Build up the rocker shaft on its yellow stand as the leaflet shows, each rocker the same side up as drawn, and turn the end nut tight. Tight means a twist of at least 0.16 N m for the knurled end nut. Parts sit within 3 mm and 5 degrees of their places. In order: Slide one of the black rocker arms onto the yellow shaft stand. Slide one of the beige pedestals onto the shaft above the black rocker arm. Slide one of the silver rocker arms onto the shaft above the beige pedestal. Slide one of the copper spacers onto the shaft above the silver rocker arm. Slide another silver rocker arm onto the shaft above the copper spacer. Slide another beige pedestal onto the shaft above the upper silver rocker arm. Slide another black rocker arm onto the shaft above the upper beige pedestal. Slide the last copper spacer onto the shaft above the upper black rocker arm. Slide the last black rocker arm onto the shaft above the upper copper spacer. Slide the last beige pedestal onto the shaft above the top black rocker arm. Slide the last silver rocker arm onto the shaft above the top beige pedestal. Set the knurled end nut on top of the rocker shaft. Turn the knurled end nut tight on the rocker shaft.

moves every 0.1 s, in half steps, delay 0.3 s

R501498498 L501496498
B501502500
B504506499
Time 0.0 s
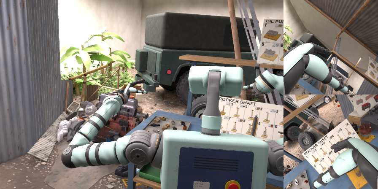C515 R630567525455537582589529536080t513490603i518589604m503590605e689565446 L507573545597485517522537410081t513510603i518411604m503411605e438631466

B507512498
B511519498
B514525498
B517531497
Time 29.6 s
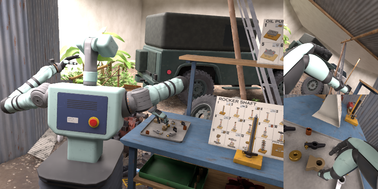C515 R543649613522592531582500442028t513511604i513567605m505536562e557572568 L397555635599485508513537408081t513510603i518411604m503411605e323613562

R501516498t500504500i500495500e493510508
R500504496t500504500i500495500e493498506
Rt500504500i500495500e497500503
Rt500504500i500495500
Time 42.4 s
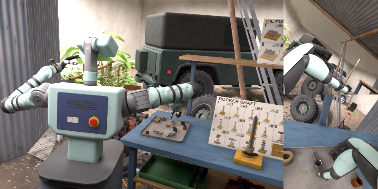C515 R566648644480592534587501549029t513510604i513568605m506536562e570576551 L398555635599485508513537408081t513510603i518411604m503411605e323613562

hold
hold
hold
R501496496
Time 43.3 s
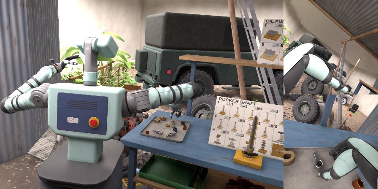C515 R566648644480592534587500550029t513510604i513568605m506536562e570576552 L398555635599485508513537408081t513510603i518411604m503411605e323613562

R497514514t499504500i500495500
R496528516500502500500t500504500i500495500
R497538514t500504500i500495500
R498532506t500504500i500495500
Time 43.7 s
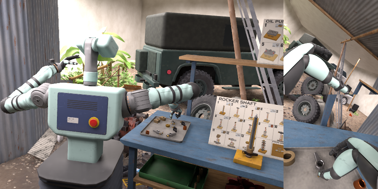C515 R565650645480592534587500550028t513511604i513567605m506536562e570577552 L398555635599485508513537408081t513510603i518411604m503411605e323613562

R500520500t500504500i500495500
R499508497t500504500i500496500
Rt500504500i500496500
Rt500504500i500496500
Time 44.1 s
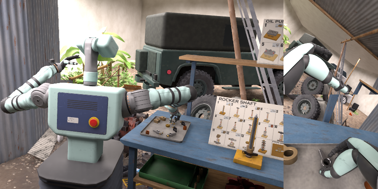C515 R565657648480592534587500549020t513516604i513561605m506536562e568582557 L398555635599485508513537408081t513510603i518411604m503411605e323613562

R501498498t500504500i500496500
Rt500504500i500495500
Rt500502500i500498500
Rt500506498i501494498m500500499
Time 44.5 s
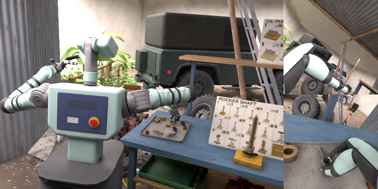C515 R565658648481592534587500549013t513520605i513556605m506536562e568583557 L398555635599485508513537408081t513510603i518411604m503411605e323613562

Rt501512497i502489496m500500497
Rt501513496i502487496
Rt501514496m500500497
R499494497t501513497m500500497
R501488498
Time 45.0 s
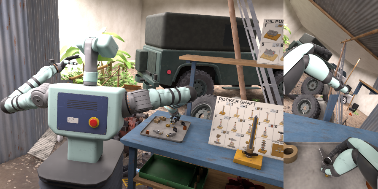C515 R565658648481592534587500549011t513522604i513554605m506536560e568583557 L398555635599485508513537408081t513510603i518411604m503411605e323613562

R501478496i502487496m500500497
R506462485
R513450471500504500500
R526452444501510503500m500500498
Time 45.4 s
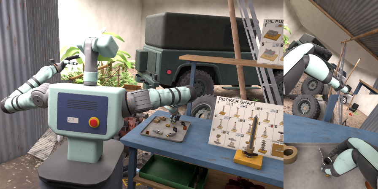C515 R565657648481592534587500549011t513522604i513555605m506536557e568582557 L398555635599485508513537408081t513510603i518411604m503411605e323613562

R535460419500512504500
R539468406500510506500
R538476401500506506500m500501499
R536478400499502508500
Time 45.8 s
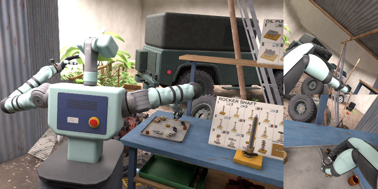C515 R569648639482592536589501545011t513522604i513555605m506536555e572576549 L398555635599485508513537408081t513510603i518411604m503411605e323613562

R536478400498500510500
R536476400498500510500
R536470400498500512500
R536460407495502513500
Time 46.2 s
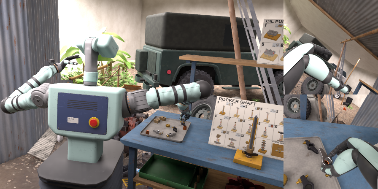C515 R578643618478591537591505541011t513522604i513555605m506537553e577569529 L398555635599485508513537408081t513510603i518411604m503411605e323613562

R538448414493508512500
R540436423491518512500
R543428433490526509500
R548424441490536505500e484490453
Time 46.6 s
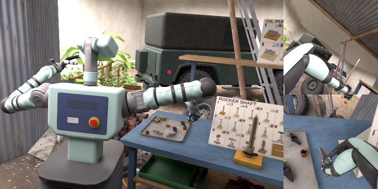C515 R586635597471589535591514539011t513522604i513555605m506537553e576562507 L398555635599485508513537408081t513510603i518411604m503411605e323613562

R551424445489544502500
R554428448490550498500
R556434451489554496500
R556440451490556492500
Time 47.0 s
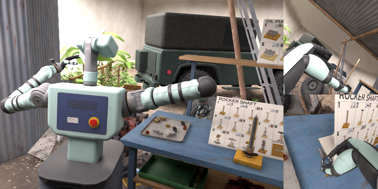C515 R596620583475590536597520516011t513522604i513555605m506537553e571558493 L398555635599485508513537408081t513510603i518411604m503411605e323613562

R556448449491556490500
R558454445493556491500
R559460441494556489500
R559464437494556487500e503498510
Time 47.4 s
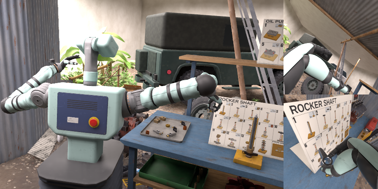C515 R609607572493593536595517475011t513522604i513555605m506537553e569555490 L398555635599485508513537408081t513510603i518411604m503411605e323613562

R559468435494556487500
R561470431496556488500
R563472426496554488500
R564474422495552490500
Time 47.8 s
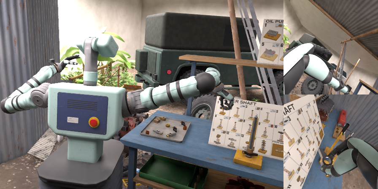C515 R623599558515594530577508437011t513522604i513555605m506537553e569553491 L398555635599485508513537408081t513510603i518411604m503411605e323613562

R563476421497550490500
R554478427498542493500
R546480436498534495500
R531484454497522497500
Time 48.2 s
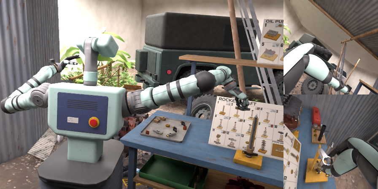C515 R638593542531593519547502412011t513522604i513555605m506537553e569552494 L398555635599485508513537408081t513510603i518411604m503411605e323613562

R518490470499514497500
R508494486
hold
hold
